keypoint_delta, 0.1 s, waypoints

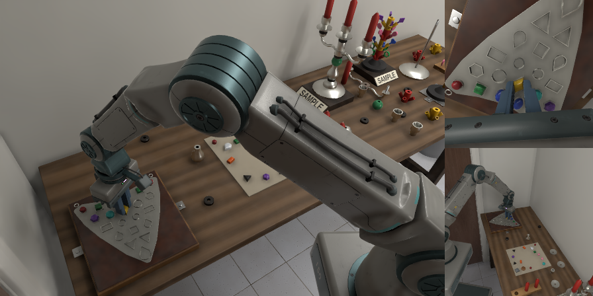R -224 702 488, -1 100 -1, -42 -1 -91, 14. Base. Camera 746, 2 71 70, 100 -2 0

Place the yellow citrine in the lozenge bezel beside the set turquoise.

R500502500504501509496500490 B500500500
